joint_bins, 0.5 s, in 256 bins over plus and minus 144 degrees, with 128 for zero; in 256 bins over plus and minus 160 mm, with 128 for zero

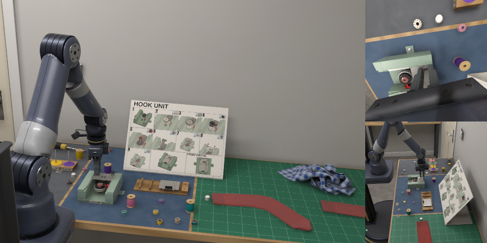R joints 13 37 102 -1 40 69, 442 -91 65, 0 -1 -100, 99 15 0, 15. Torso joints 547. Base. Camera -907 -490 814, 93 6 -36, 8 -99 6

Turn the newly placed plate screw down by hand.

128 128 128 128 128 71 35 128 128 128 128
